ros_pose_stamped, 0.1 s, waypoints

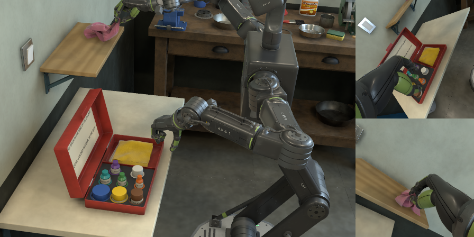R 603 -209 1242, 60 0 -80, 80 0 60, 0, tips 17 42 123, 25 53 125, 7 52 124, -10 43 56, -22 42 51. L 339 338 1054, 8 -6 -100, -78 62 -9, 39, tips 15 -20 125, 23 -74 125, 6 -74 125, -10 -40 66, -22 -40 59. Base. Camera 210 1626 1965, 6 -84 -53, -99 -10 5
right_pose: {position: {x: 0.6031, y: -0.2094, z: 1.2420}, orientation: {x: 0.672, y: 0.670, z: 0.221, w: 0.224}}
right_gripper: {position: 0.0000}
right_thumb: {thumb_x: 0.0165, thumb_y: 0.0418, thumb_z: 0.1228}
right_index: {index_x: 0.0247, index_y: 0.0526, index_z: 0.1252}
right_middle: {middle_x: 0.0071, middle_y: 0.0523, middle_z: 0.1238}
right_ring: {ring_x: -0.0099, ring_y: 0.0433, ring_z: 0.0562}
right_little: {little_x: -0.0219, little_y: 0.0419, little_z: 0.0513}
left_pose: {position: {x: 0.3393, y: 0.3377, z: 1.0542}, orientation: {x: -0.434, y: 0.900, z: -0.042, w: 0.023}}
left_gripper: {position: 0.0394}
left_thumb: {thumb_x: 0.0152, thumb_y: -0.0198, thumb_z: 0.1246}
left_index: {index_x: 0.0234, index_y: -0.0742, index_z: 0.1252}
left_middle: {middle_x: 0.0065, middle_y: -0.0743, middle_z: 0.1252}
left_ring: {ring_x: -0.0097, ring_y: -0.0400, ring_z: 0.0660}
left_little: {little_x: -0.0218, little_y: -0.0396, little_z: 0.0590}
base: {forward: 0.0000, left: 0.0000, turn_left: 0.000}

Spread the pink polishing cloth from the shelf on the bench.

right_pose: {position: {x: 0.6031, y: -0.2094, z: 1.2620}, orientation: {x: 0.664, y: 0.666, z: 0.238, w: 0.241}}
right_thumb: {thumb_x: 0.0177, thumb_y: 0.0576, thumb_z: 0.1159}
right_index: {index_x: 0.0216, index_y: 0.0426, index_z: 0.1211}
right_middle: {middle_x: 0.0057, middle_y: 0.0454, middle_z: 0.1203}
right_ring: {ring_x: -0.0102, ring_y: 0.0427, ring_z: 0.0564}
right_little: {little_x: -0.0208, little_y: 0.0414, little_z: 0.0520}
left_pose: {position: {x: 0.3392, y: 0.3378, z: 1.0542}, orientation: {x: -0.434, y: 0.900, z: -0.041, w: 0.023}}
left_gripper: {position: 0.0395}
left_thumb: {thumb_x: 0.0152, thumb_y: -0.0197, thumb_z: 0.1246}
left_index: {index_x: 0.0233, index_y: -0.0734, index_z: 0.1252}
left_middle: {middle_x: 0.0065, middle_y: -0.0742, middle_z: 0.1252}
left_ring: {ring_x: -0.0098, ring_y: -0.0400, ring_z: 0.0658}
left_little: {little_x: -0.0214, little_y: -0.0397, little_z: 0.0585}
base: {forward: 0.0000, left: -0.0002, turn_left: 0.000}
